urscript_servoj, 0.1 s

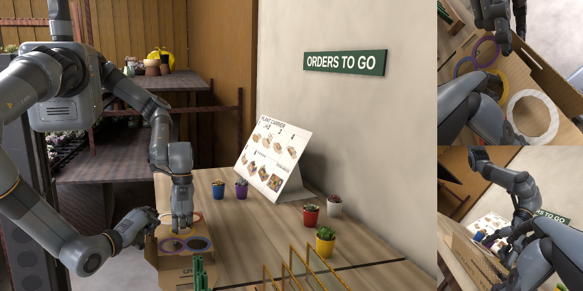R joints -33 75 -47 109 33 57 -5, 271 -260 74, 56 53 -63, 48 41 77, 49, tips 18 1 122, 27 89 124, 6 44 75, -13 40 67. L joints 57 3 -88 83 55 -68 1, 356 -175 40, 4 44 -90, 6 90 44, 70, tips 18 3 124, 31 -122 115, 6 -44 75, -13 -41 67. Torso joints 802. Base. Camera 285 -1102 540, 20 94 -26, 98 -21 -1
servoj([-0.5740, 1.3008, -0.8252, 1.9009, 0.5804, 0.9951, -0.0878]) # right
rq_move(126) # right
set_thumb([0.018, 0.001, 0.122]) # right
set_index([0.027, 0.089, 0.124]) # right
set_middle([0.006, 0.044, 0.075]) # right
set_ring([-0.013, 0.040, 0.067]) # right
servoj([0.9942, 0.0491, -1.5360, 1.4467, 0.9553, -1.1824, 0.0203]) # left
rq_move(70) # left
set_thumb([0.018, 0.003, 0.124]) # left
set_index([0.031, -0.122, 0.115]) # left
set_middle([0.006, -0.044, 0.075]) # left
set_ring([-0.013, -0.041, 0.067]) # left
set_torso([0.802])
set_base([0.000, 0.000, 0.0000])

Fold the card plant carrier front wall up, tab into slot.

servoj([-0.5621, 1.3105, -0.8128, 1.9087, 0.5895, 0.9801, -0.0743]) # right
rq_move(168) # right
set_thumb([0.017, 0.007, 0.122]) # right
set_middle([0.006, 0.044, 0.076]) # right
set_ring([-0.013, 0.040, 0.066]) # right
servoj([1.0032, 0.0051, -1.5604, 1.3859, 0.9688, -1.2108, 0.0159]) # left
rq_move(65) # left
set_thumb([0.018, 0.004, 0.124]) # left
set_index([0.032, -0.126, 0.112]) # left
set_middle([0.006, -0.044, 0.074]) # left
set_ring([-0.013, -0.041, 0.066]) # left
set_base([0.000, 0.000, -0.0002])
